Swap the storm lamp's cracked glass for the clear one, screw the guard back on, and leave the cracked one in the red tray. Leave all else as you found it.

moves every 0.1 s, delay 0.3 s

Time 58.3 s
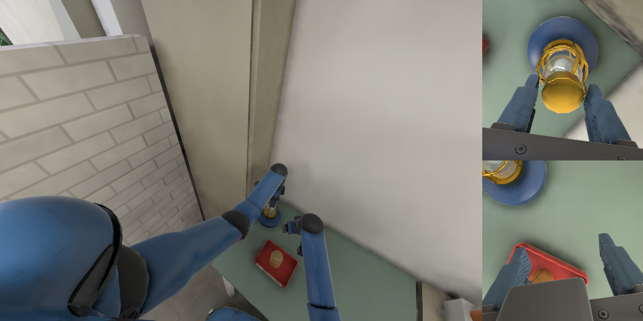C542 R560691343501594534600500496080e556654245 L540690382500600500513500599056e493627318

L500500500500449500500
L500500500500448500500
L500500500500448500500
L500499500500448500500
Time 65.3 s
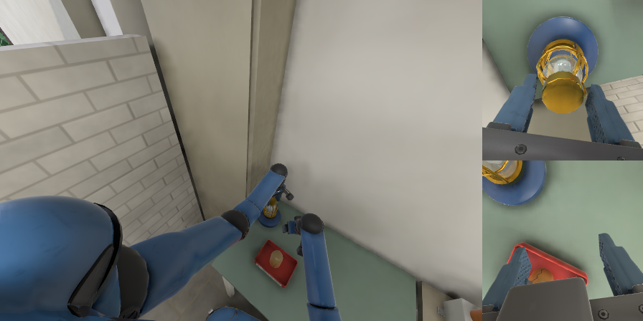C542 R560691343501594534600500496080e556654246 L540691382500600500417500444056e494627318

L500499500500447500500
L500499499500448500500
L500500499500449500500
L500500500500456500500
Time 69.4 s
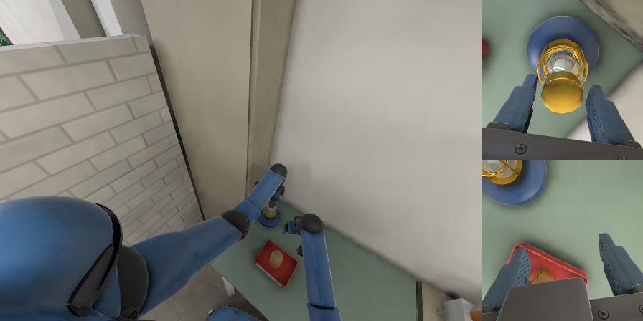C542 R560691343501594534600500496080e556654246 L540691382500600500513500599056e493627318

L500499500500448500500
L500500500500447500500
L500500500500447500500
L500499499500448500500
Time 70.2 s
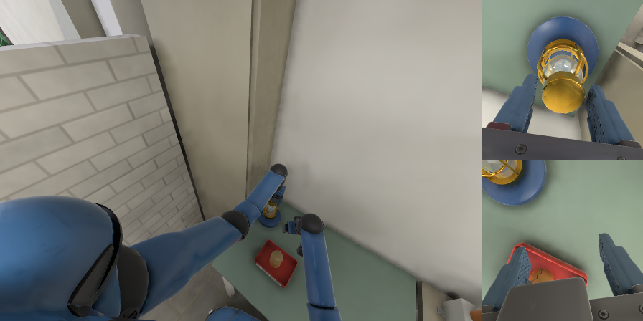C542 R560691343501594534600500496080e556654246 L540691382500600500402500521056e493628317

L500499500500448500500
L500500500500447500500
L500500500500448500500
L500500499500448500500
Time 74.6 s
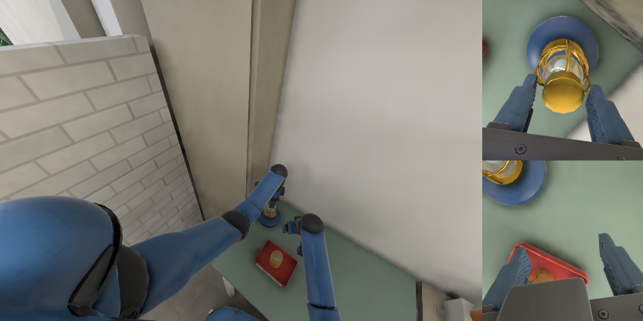C542 R560691343501594534600500496080e556654246 L540692382500600500521500598056e493628317

L500499500500487500500
L500499500500472500500
L500500500500460500500
L500500499500452500500
L500499499500449500500
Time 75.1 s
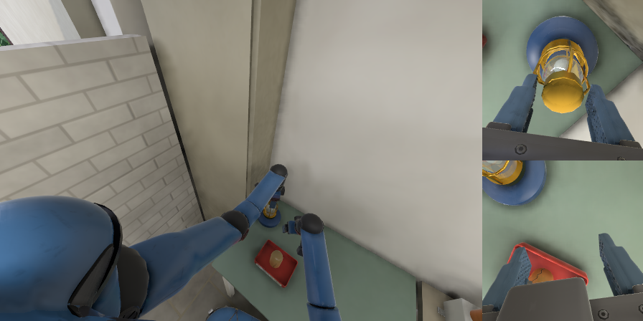C542 R560691343501594534600500496080e556654246 L540691382500600500500500600056e493628317

L499499500500448499500
L499500500500448499500
L500500500500448500500
L500500500500448500500
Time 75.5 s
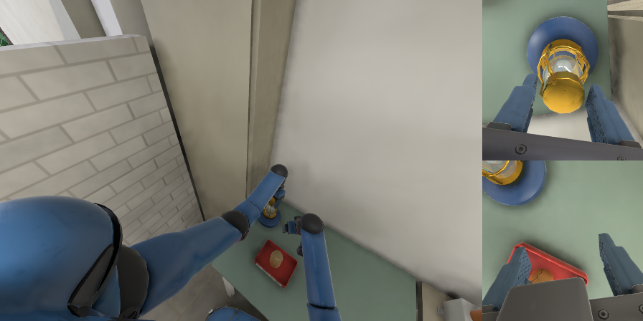C542 R560691343501594534600500496080e556654246 L540691382500600500432500573056e493628317

L500499500500448500500
L500500500500448500500
L500499500500448500500
L500499499500447499500
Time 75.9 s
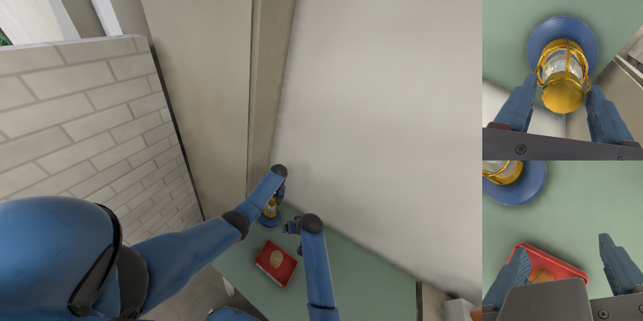C542 R560691343501594534600500496080e556654246 L540691382500600500400500502056e493628317

L500499500500447499500
L500500500500448500500
L500500500500450500500
L500500499500457500500
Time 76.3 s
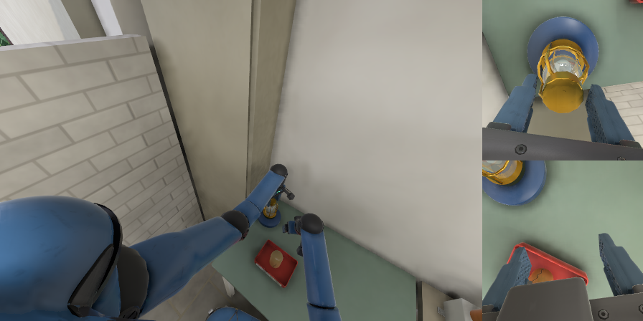C542 R560691343501594534600500496080e556654246 L540691382500600500422500437056e493628317

L500500499500466500460
L500499500500480500460
L500500500500492500460
L500500500500499500500
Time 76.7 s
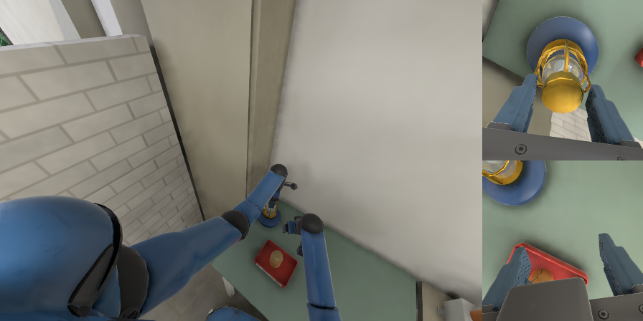C542 R560691343501594534600500496080e556654246 L540691382500600500480500402056e493628317

L499500499500504500460
L499500499500516500490
L500500500500529500490
L500500500500541500490
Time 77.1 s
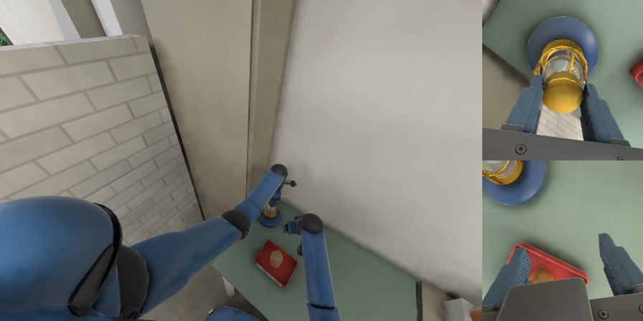C542 R560691343501594534600500496080e556654246 L540691382500600500490500400043e493627318

L500501500500550500500
L500501500500553500500
L500501500500554500500
L500501500500554500500
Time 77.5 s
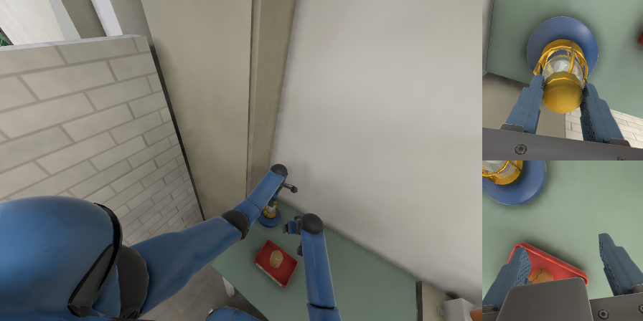C542 R560691344501594534600500496080e556654246 L541691382500600500437500422043e494627318

L500501500500555500500
L500502500500555500500
L500502500500554500500
L500502500500554500500
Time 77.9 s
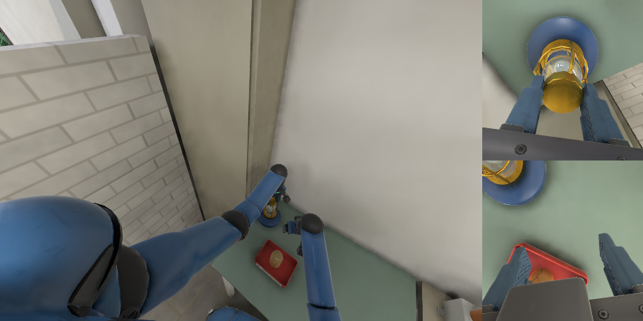C542 R560691344501594534600500496080e556654246 L540691382500600500400500494043e494628318

L500502500500554500500
L500502500500554500500
L500503500500553500500
L500503500500547500500
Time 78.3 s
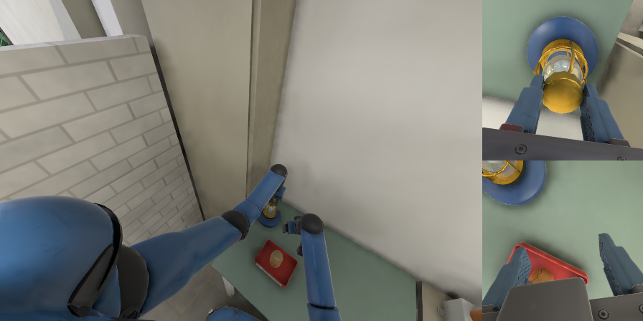C542 R561691344501594534600500496080e556654246 L540691382500600500421500561043e494627318

L500503500500537500500
L500503500500521500500
L500502499500509500500
hold
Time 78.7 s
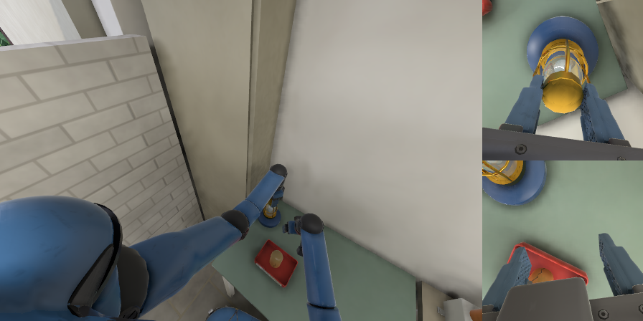C542 R560691344501594534600500496080e556654246 L540692382500600500480500598043e493627318

hold
L500502499500502501532
hold
L500502500500502500500
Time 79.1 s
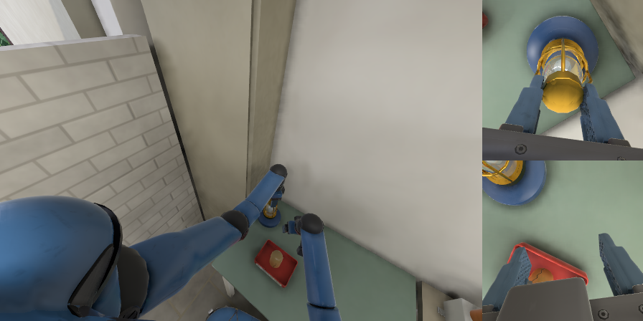C542 R560691343501594534600500496080e556654246 L540692382500600500491500600043e493628318

hold
hold
hold
L500498499500501500507
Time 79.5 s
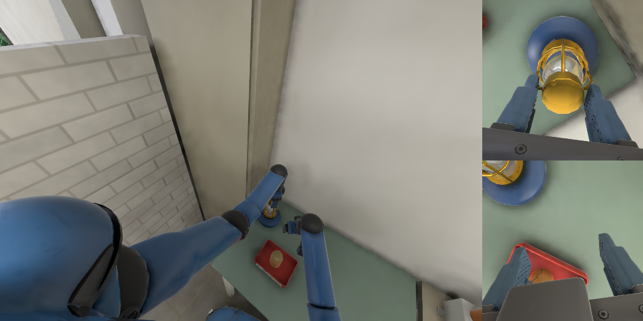C542 R560691343501594534600500496080e556654246 L540692382500600500492500600060e494627318

L499490499
L499480499500500500511
L498470497
L494465492501500499500
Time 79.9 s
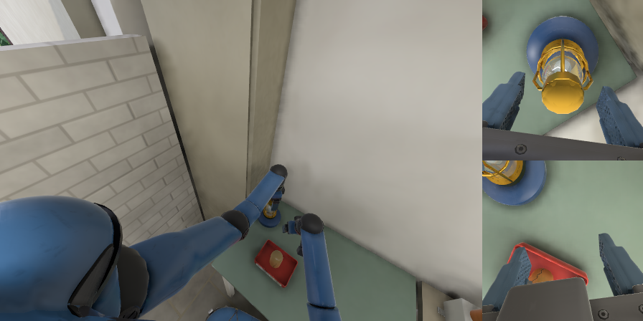C542 R560691343501594534600500496080e556654246 L540691382500600500493500600082e493628317

L487470482503500498500
L479479472505500497500
L475483467505500496500
L475485467505500496500
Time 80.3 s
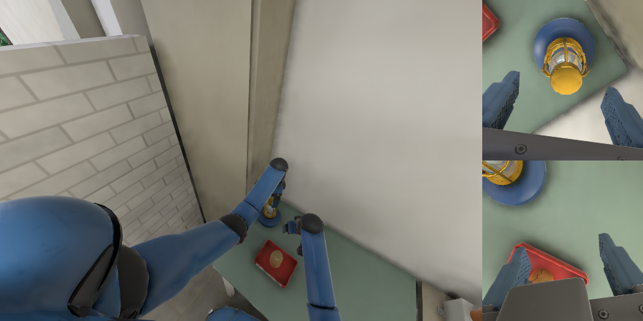C542 R560691343501594534600500496080e556654245 L538678379501600502493498600093e492630315

L481489474504500497500
L487493482502500498500
L494497491
hold
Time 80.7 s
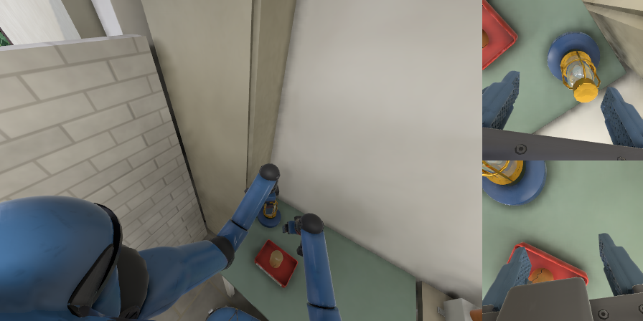C542 R561691344501594534600500496080e556654246 L529671366507599510493490599093e482643302

hold
hold
hold
hold
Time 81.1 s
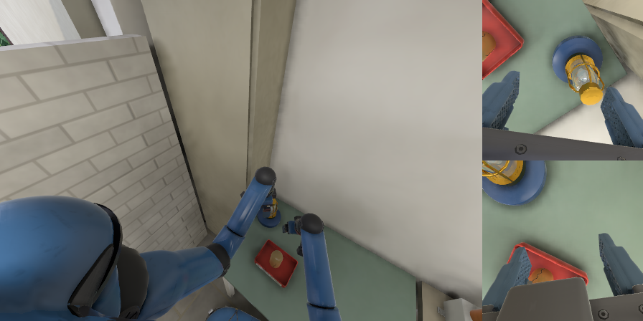C542 R560691343501594534600500496080e556654246 L526670363508599511493490599093e479646298

hold
hold
hold
hold
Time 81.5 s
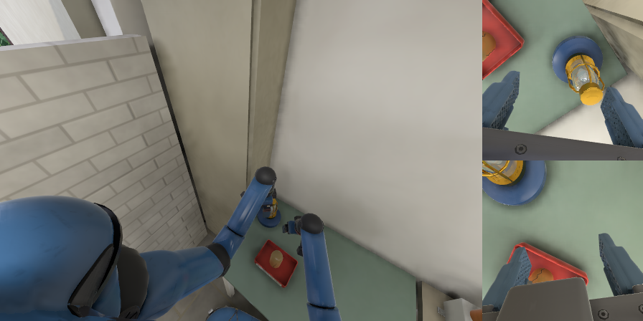C542 R561691343501594534600500496080e556654246 L526670363508599511493490599093e479646298

hold
hold
hold
hold
hold
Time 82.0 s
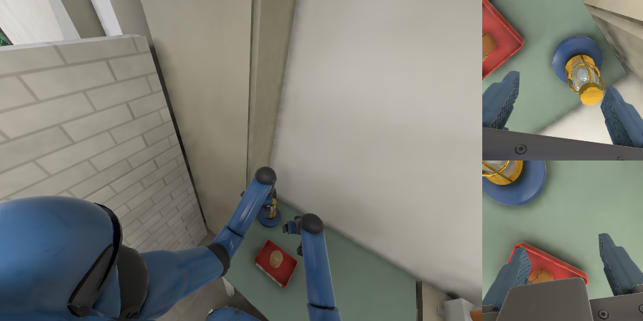C542 R560691343501594534600500496080e556654245 L526670363508599511493490599093e479646298

hold
hold
hold
hold
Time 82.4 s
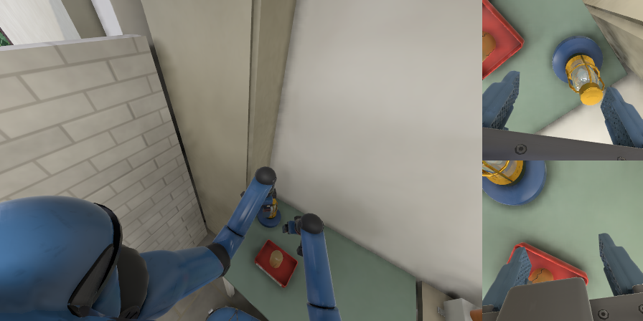C542 R560691343501594534600500496080e556654246 L526670363508599511493490599093e479646298

done
